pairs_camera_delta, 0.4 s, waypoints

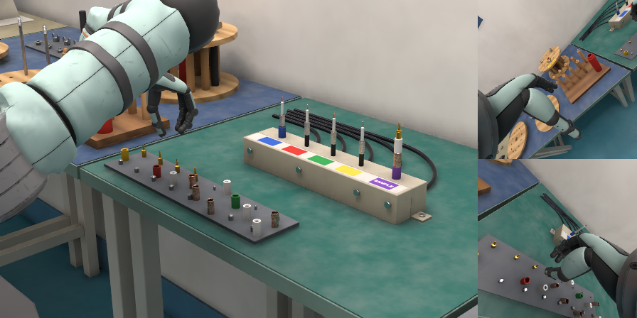R -113 -51 1325, 3 92 38, 88 -20 42, 19, tips 13 24 105, 20 55 105, 6 55 105. L -514 -296 1422, 2 93 38, -75 26 -61, 81, tips 13 10 103, 18 -89 104, 3 -90 105. Base. Camera 544, -2 -93 -38

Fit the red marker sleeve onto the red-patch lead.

R: position x=-27 y=+37 z=+6 rotation rx=-0.1 ry=+1.4 rz=+0.6 grip=+1 thumb thumb_x=+0 thumb_y=+0 thumb_z=+0 index index_x=+0 index_y=+0 index_z=+0 | L: position x=+0 y=+0 z=+0 | base forward=+0 left=+0 turn_left=+0.0
